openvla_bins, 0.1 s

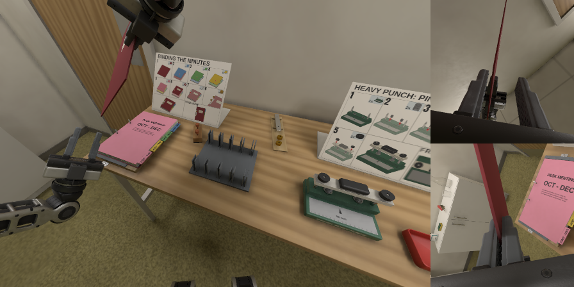R -183 -226 335, -70 6 71, 70 23 68, 3. L -348 -25 416, 32 -95 4, -64 -25 -72, 34. Base. Camera 491, 0 -71 -71

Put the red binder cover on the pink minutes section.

128 128 128 128 128 128 0 131 127 128 129 130 128 80 128 128 128
